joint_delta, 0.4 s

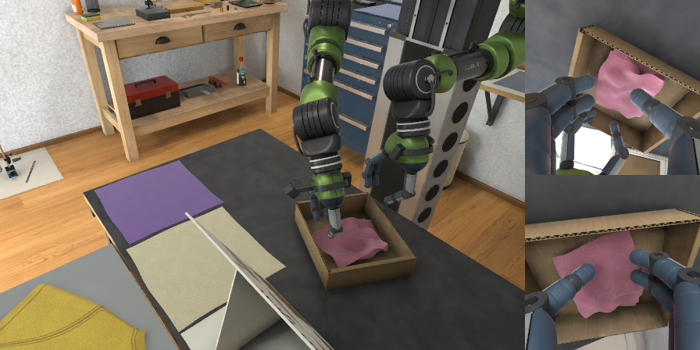R joints -49 20 58 24 -50 148, 392 200 65, -15 -6 -99, -29 -95 10, 35, tips 0 -27 145, 12 26 147, -12 26 147. L joints -3 -34 122 -27 -84 -81, 270 227 127, 13 -24 -96, -1 97 -24, 36, tips 0 27 146, 12 -26 147, -12 -26 147. Torso joints 820. Base. Camera 826 645 617, -43 -70 -58, -86 51 1

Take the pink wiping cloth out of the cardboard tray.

R502514418542588456499t500500500i500499500m500499500 L517483515486533445503t500501500i500498500m500499500 B500500500
